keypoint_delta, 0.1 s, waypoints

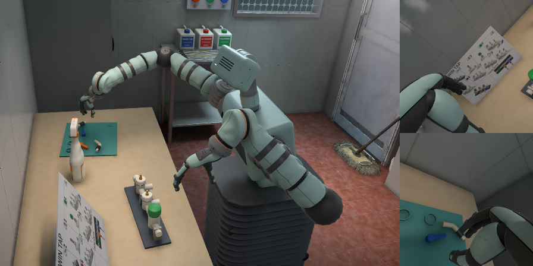R -424 855 1570, 5 100 6, -86 1 52, 32, tips 13 17 105, 20 61 105, 5 62 105. L 40 643 843, 1 100 0, 96 -1 28, 81, tips 13 10 103, 18 -89 104, 3 -90 105. Base. Camera 973, 4 50 86, 100 -8 0

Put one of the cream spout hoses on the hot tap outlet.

R471506540502501495498500507t500500500i500500500m500500500 L501500500498501499498500499 B500500500
